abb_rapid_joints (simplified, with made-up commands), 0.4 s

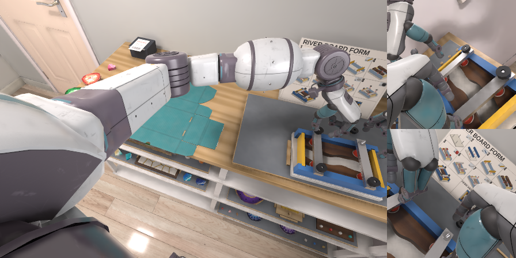R joints 38 26 -6 99 42 -88 -16, 720 -281 145, 0 0 -100, 86 51 0, 55, tips 22 6 153, 21 109 155, 9 54 93. L joints 75 20 -72 83 85 -63 -33, 682 -135 135, 0 0 -100, -4 100 0, 18, tips 21 -31 153, 23 -85 155, 9 -54 93. Torso joints 555. Base. Camera 107 40 675, 49 32 -81, 55 -84 0
T_ROB_R: MoveAbsJ [37.8,25.8,-6.3,99.5,42.3,-87.8,-15.7], v10, fine, tool0;
T_ROB_R: g_MoveTo 54.8;
T_ROB_R: Set_thumb [21.9,6.5,153.4];
T_ROB_R: Set_index [21.5,109.4,154.5];
T_ROB_R: Set_middle [8.8,54.0,92.7];
T_ROB_L: MoveAbsJ [74.8,19.6,-71.9,82.8,84.6,-63.3,-33.0], v10, fine, tool0;
T_ROB_L: g_MoveTo 17.8;
T_ROB_L: Set_thumb [21.5,-31.3,152.8];
T_ROB_L: Set_index [23.1,-85.0,155.1];
T_ROB_L: Set_middle [8.5,-54.1,93.1];
Set_torso [555.1];
Set_base [0.0,0.0,0.0];

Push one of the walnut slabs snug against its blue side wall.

T_ROB_R: g_MoveTo 54.5;
T_ROB_R: Set_thumb [21.9,6.6,153.4];
T_ROB_R: Set_index [21.8,109.3,154.6];
T_ROB_R: Set_middle [8.8,54.0,92.8];
T_ROB_L: MoveAbsJ [74.2,19.4,-72.1,82.5,83.9,-62.6,-32.8], v20, fine, tool0;
T_ROB_L: g_MoveTo 17.7;
T_ROB_L: Set_thumb [21.4,-31.6,152.8];
T_ROB_L: Set_index [23.1,-85.3,155.1];
T_ROB_L: Set_middle [8.4,-53.5,93.0];
